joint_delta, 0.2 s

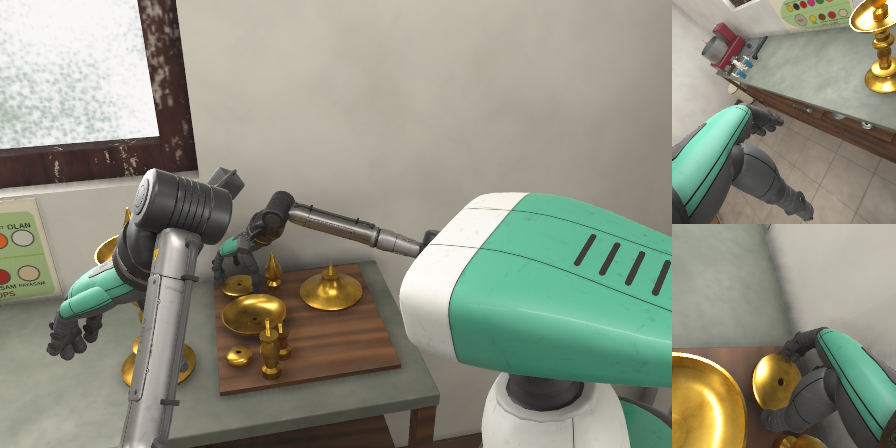R joints 81 50 -50 66 58 -66 14, 716 -408 812, -1 -1 -100, 100 -9 -1, 70, tips 15 5 125, 23 90 126, 7 90 125, -9 41 58, -21 40 53. L joints 121 35 -53 98 73 -115 53, 521 133 1137, 0 0 -100, -100 0 0, 96, tips 15 12 123, 21 -106 124, 4 -106 125, -13 -107 122, -28 -104 102. Torso joints 126. Base. Camera 143 514 1568, 31 -81 -50, -94 -35 -1

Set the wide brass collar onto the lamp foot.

R539503497505508461498485t501524498i499488500m500487499r499501499l500500500 L500501501502501500501500 B500500500
